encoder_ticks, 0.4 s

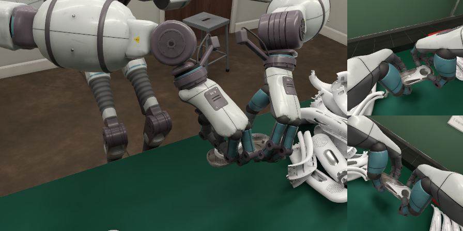R joints -43 143 81 93 75 -58 53, 876 -65 183, -4 11 -99, 98 20 -2, 23, tips 24 28 133, 25 88 135, 8 55 85. L joints 128 36 -88 92 75 -58 67, 877 9 182, -9 -40 -91, -100 3 9, 47, tips 22 -23 153, 30 -92 155, 6 -89 155. Torso joints 289. Camera 1297 -396 655, -73 37 -58, 45 90 1
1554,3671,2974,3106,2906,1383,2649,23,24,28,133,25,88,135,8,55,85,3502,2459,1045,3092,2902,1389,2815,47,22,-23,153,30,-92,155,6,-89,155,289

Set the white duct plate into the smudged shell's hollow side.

1557,3675,2970,3102,2909,1373,2652,21,24,29,132,26,86,134,8,55,86,3502,2459,1046,3091,2903,1389,2815,32,22,-27,153,30,-90,154,6,-88,154,289
